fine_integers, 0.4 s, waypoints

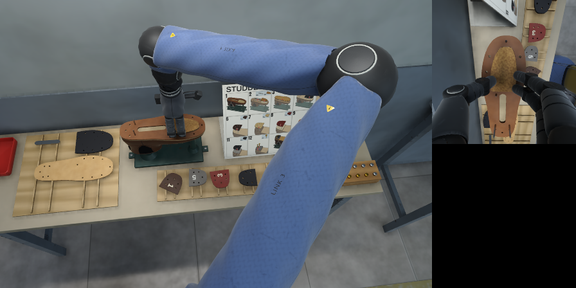R 746 -276 998, 0 -2 -100, -100 5 0, 33, tips 0 -27 177, 15 28 178, -15 28 178. Base. Camera 197 -319 1898, 45 -7 -89, -12 -99 2
74648,-27556,99830,21572,-22714,222,3308,0,-2725,17667,1517,2828,17811,-1517,2837,17774,0,0,0

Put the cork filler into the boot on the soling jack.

74588,-27647,99524,21570,-22713,225,1809,0,-2029,17473,1517,2312,17692,-1517,2370,17646,0,9,-2
